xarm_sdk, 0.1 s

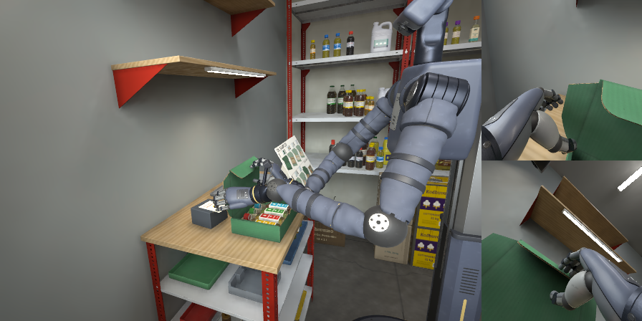R 616 25 213, 99 -5 -13, 13 -1 99, 46, tips 15 17 124, 21 77 125, 3 79 125, -12 75 121, -28 76 110. L 655 198 159, 59 -54 -60, -78 -57 -25, 75, tips 15 -2 124, 21 -92 125, 4 -92 125, -12 -92 122, -28 -93 107. Base. Camera 247 995 536, 39 -89 -25, -92 -39 -5
right.set_servo_cartesian([616.3, 24.8, 213.2, 97.3, -0.2, 87.3])
right.set_gripper_position(411)
right.move_thumb(15.0, 16.6, 124.4)
right.move_index(20.8, 77.2, 125.4)
right.move_middle(3.4, 78.7, 125.4)
right.move_ring(-12.5, 74.7, 121.0)
right.move_little(-27.6, 76.2, 109.7)
left.set_servo_cartesian([655.3, 197.7, 158.9, -157.9, -49.3, -70.8])
left.set_gripper_position(668)
left.move_thumb(14.8, -1.6, 124.4)
left.move_index(21.1, -92.0, 125.0)
left.move_middle(3.8, -92.1, 125.4)
left.move_ring(-12.1, -92.1, 121.6)
left.move_little(-28.1, -93.2, 107.4)
base.move(0.0, 0.0, 0.0)

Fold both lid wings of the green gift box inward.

right.set_servo_cartesian([620.4, 24.1, 203.2, 100.4, -0.1, 87.2])
right.set_gripper_position(276)
right.move_thumb(14.9, 16.8, 124.4)
right.move_index(20.8, 71.9, 125.0)
right.move_middle(3.7, 75.2, 124.5)
right.move_ring(-12.6, 73.3, 120.9)
right.move_little(-27.7, 78.4, 109.6)
left.set_servo_cartesian([656.4, 197.9, 158.0, -158.0, -49.3, -70.7])
left.set_gripper_position(666)
left.move_thumb(15.1, -2.3, 124.4)
left.move_middle(3.8, -92.6, 125.5)
left.move_ring(-12.1, -92.0, 121.6)
base.move(-0.1, 0.0, 0.0)
